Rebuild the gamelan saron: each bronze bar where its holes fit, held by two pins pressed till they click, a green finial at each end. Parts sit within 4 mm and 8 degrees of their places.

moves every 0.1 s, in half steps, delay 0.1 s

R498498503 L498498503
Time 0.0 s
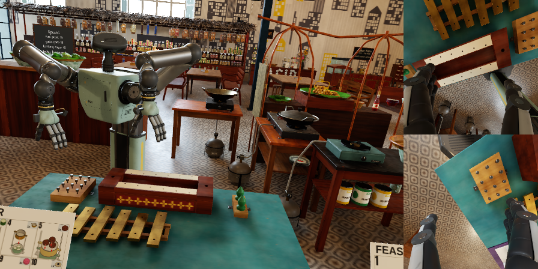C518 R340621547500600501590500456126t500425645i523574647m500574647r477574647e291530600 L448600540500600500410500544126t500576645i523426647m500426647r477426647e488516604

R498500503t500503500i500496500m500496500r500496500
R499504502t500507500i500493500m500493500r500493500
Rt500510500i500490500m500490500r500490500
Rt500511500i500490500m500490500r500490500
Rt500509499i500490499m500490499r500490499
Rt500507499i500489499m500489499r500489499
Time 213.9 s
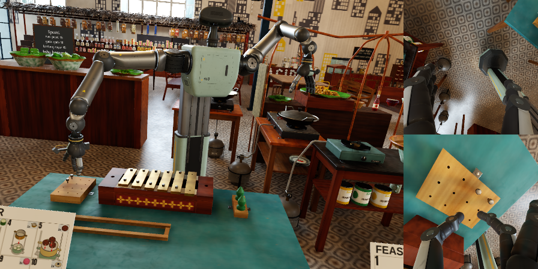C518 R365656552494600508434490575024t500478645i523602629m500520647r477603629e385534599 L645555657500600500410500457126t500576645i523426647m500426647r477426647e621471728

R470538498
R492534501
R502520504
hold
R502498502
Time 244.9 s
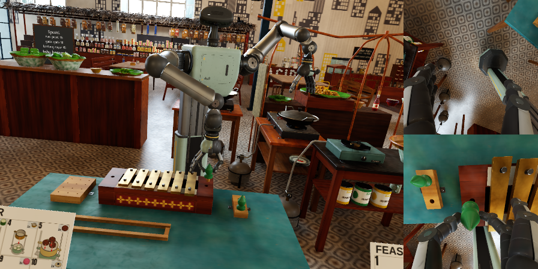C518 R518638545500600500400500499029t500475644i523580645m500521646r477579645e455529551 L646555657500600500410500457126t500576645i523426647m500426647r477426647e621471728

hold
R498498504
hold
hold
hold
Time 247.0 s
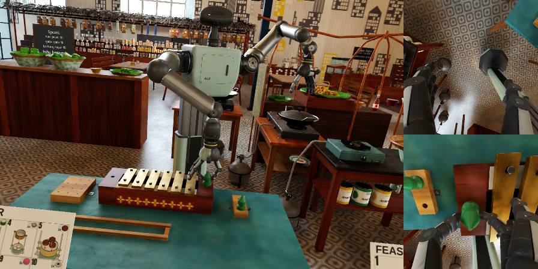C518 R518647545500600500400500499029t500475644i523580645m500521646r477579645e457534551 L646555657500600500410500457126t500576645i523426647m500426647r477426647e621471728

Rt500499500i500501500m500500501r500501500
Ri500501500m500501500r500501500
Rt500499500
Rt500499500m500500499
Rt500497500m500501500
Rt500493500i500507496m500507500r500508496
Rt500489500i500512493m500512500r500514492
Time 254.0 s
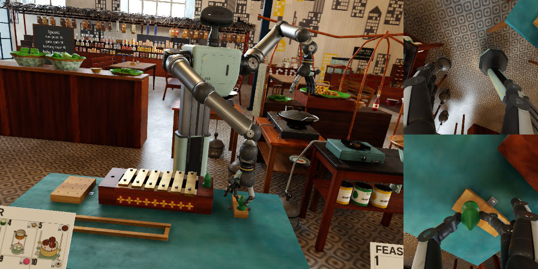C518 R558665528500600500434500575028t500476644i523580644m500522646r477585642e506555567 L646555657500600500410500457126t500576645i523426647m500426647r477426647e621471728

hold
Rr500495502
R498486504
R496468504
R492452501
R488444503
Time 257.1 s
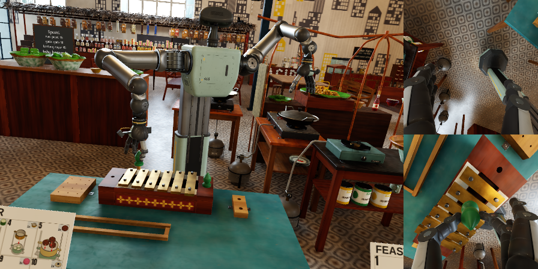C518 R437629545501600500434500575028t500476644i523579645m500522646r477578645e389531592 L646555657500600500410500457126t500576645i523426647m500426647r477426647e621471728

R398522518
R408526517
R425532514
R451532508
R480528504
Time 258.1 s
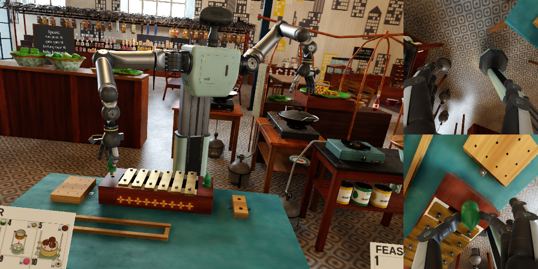C518 R409640549500600500434500575028t500476644i523579645m500522646r477578645e381533607 L646555657500600500410500457126t500576645i523426647m500426647r477426647e621471728

hold
R502500502
R506500500
R506498500
hold
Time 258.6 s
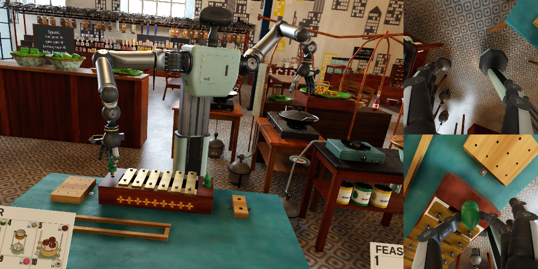C518 R409641549500600500434500576028t500476644i523579645m500521646r477578645e382533606 L645555657500600500410500457126t500576645i523426647m500426647r477426647e621471728

hold
hold
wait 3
R502502504502500502500
R502508504
R500510504502500502500
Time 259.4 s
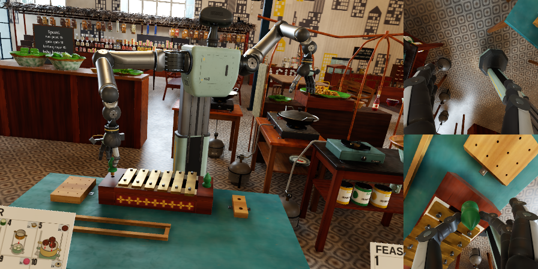C518 R409641549500600501434499576028t500476644i523579645m500521646r477578645e382533606 L645555657500600500410500457126t500576645i523426647m500426647r477426647e621471728

R500508504
R500508502
R500508502
R500506504
hold
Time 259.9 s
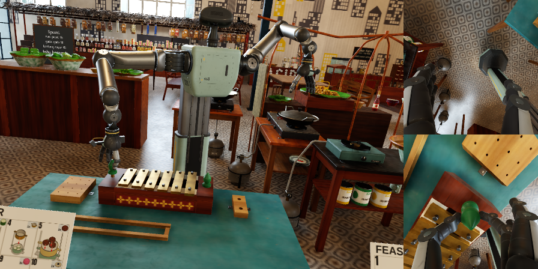C518 R409644549499600502435498576028t500476644i523579645m500521646r477578645e383533604 L645555657500600500410500457126t500576645i523426647m500426647r477426647e621471728

hold
hold
R500506502
R500516502
R502518500
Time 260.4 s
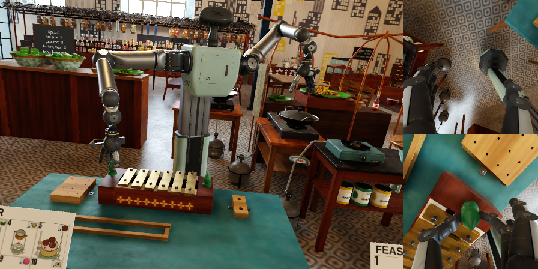C518 R409645549499600502435498576028t500476644i523579645m500521646r477578645e383533603 L645555657500600500410500457126t500576645i523426647m500426647r477426647e621471728

R502516500t500522491m500465483
R500510502t500508498m500487496
Rt500499500m500500501
Rm500501500
hold
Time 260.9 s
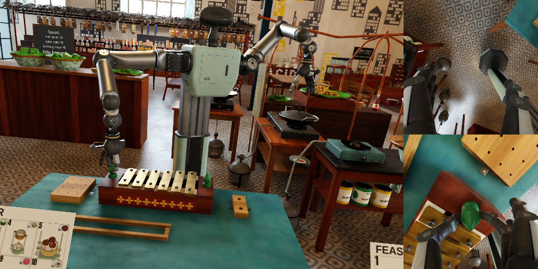C518 R409648549499600502435498576032t500474644i523579645m500523647r477578645e384533601 L646555657500600500410500457126t500576645i523426647m500426647r477426647e621471728

Rt500500499m500500499
Rt500498500m500502500
Rt500493500i500508496m500508500r500508496
Rt500488501i500514492m500511500r500514492
Rt500490501i500514492m500509500r500514492
Rt500495501i500512492m500504500r500513492
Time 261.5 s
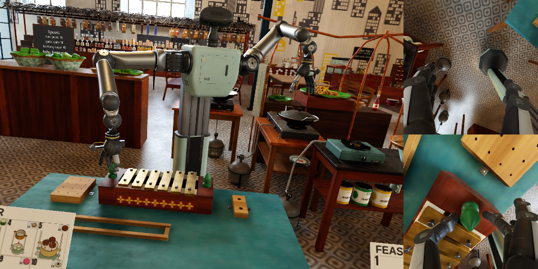C518 R409649549499600502435498576048t500466644i523588641m500532646r477586641e384533601 L645555657500600500410500457126t500576645i523426647m500426647r477426647e621471728

Rt500500501i500510492r500510493
Rt500501500i500507494r500509494
Ri500507494r500507494
Rr500505496
hold
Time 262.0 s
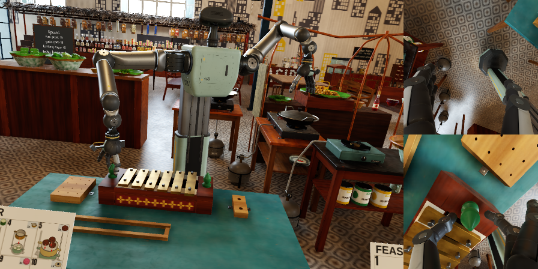C518 R409649549499600502435498576052t500464645i523601631m500534646r477601631e384533601 L645555657500600500410500457126t500576645i523426647m500426647r477426647e621471728

hold
R500476504
R500452504
R504440504
R510434505
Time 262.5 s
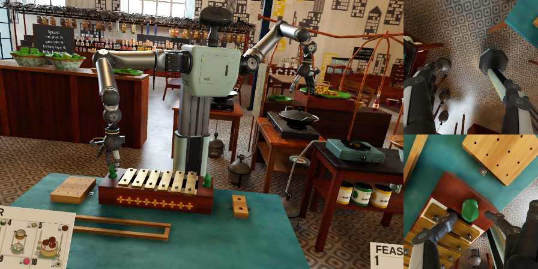C518 R409642549499600501435498576052t500464645i523602629m500534646r477603629e383532604 L645555657500600500410500457126t500576645i523426647m500426647r477426647e621471728

R530434504e497504512
R550440508
R565444509
R571448512
R559458509
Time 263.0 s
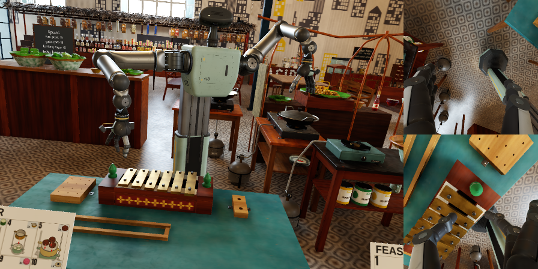C518 R421625551499600501434498576052t500464645i523602629m500534646r477603629e382532606 L645555657500600500410500457126t500576645i523426647m500426647r477426647e621471727

R540472507
R534478507
R532478507
R530480506500500498500e507486483 Le500498498
R524484504e505486486
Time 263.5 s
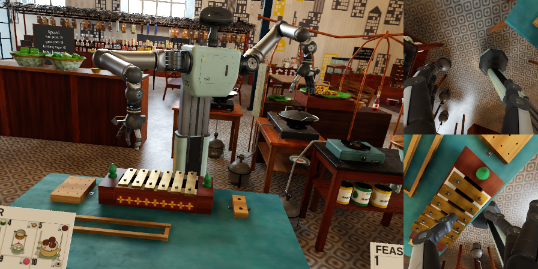C518 R432618552499600501435498576052t500464645i523602629m500534646r477603629e384531601 L645555657500600500410500457126t500576645i523426647m500426647r477426647e621471728

R520488506e505488488 Le500498498
R518486503e505490490
R511492507e505496492
R506494502e502498496
Re502500498
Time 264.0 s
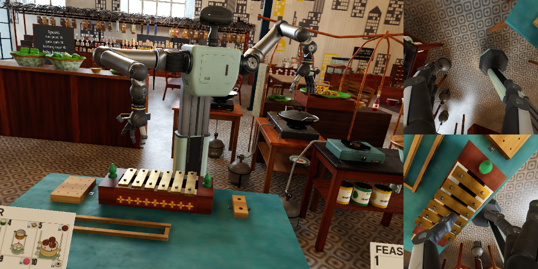C518 R437615553499600501435498576052t500464645i523602629m500534646r477603629e385528598 L646555657500600500410500457126t500576645i523426647m500426647r477426647e621470728

hold
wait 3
R498498502
hold
hold
hold
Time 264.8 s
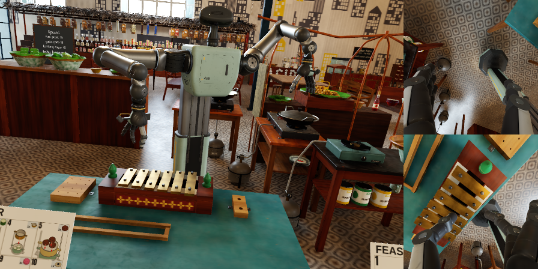C518 R436615553499600501435498576052t500464645i523602629m500534646r477603629e385528598 L646555657500600500410500457126t500576645i523426647m500426647r477426647e621470728

hold
hold
hold
hold
hold
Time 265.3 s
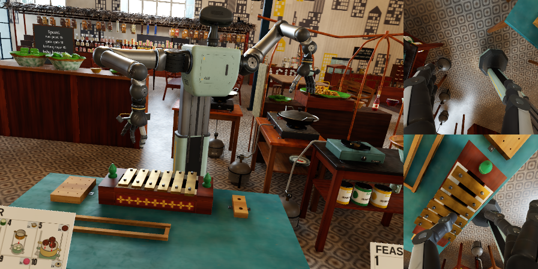C518 R436615553499600501435498576052t500464645i523602629m500534646r477603629e385528598 L646555657500600500410500457126t500576645i523426647m500426647r477426647e621470728

hold
hold
hold
hold
hold
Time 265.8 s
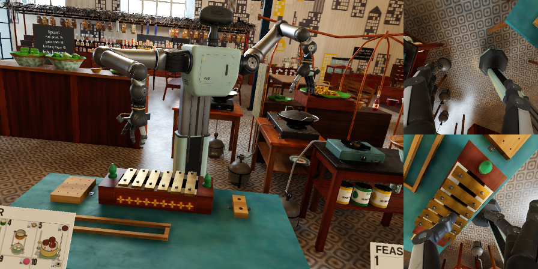C518 R436615553499600501435498576052t500464645i523602629m500534646r477603629e385528598 L646555657500600500410500457126t500576645i523426647m500426647r477426647e621470728

done
